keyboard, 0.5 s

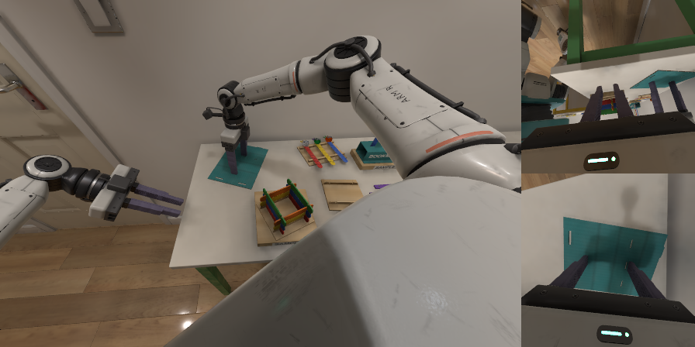R -83 473 487, -1 100 0, 28 0 96, 96. L -237 428 257, 79 62 6, -7 0 100, 26. Base. Head -35 48. Camera 488, 0 74 67, 100 0 0

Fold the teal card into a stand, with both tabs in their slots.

R> a8 r24 s10 x11
